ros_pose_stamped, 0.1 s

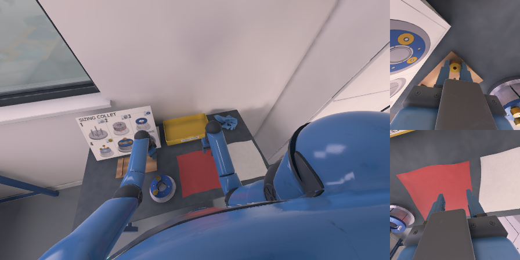R 430 -259 117, 0 1 -100, -15 -99 -1, 54. L 577 75 28, 0 0 -100, -92 -38 0, 27. Base. Camera 98 -28 876, 54 -22 -81, -38 -92 0
right_pose: {position: {x: 0.4301, y: -0.2594, z: 0.1169}, orientation: {x: -0.997, y: 0.076, z: -0.002, w: 0.003}}
right_gripper: {position: 0.0538}
left_pose: {position: {x: 0.5770, y: 0.0748, z: 0.0275}, orientation: {x: -0.831, y: 0.556, z: 0.000, w: 0.000}}
left_gripper: {position: 0.0269}
base: {forward: 0.0000, left: 0.0000, turn_left: 0.000}

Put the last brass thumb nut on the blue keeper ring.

left_pose: {position: {x: 0.5753, y: 0.0739, z: 0.0480}, orientation: {x: -0.831, y: 0.556, z: 0.000, w: 0.001}}
left_gripper: {position: 0.0003}
base: {forward: 0.0000, left: 0.0001, turn_left: 0.000}
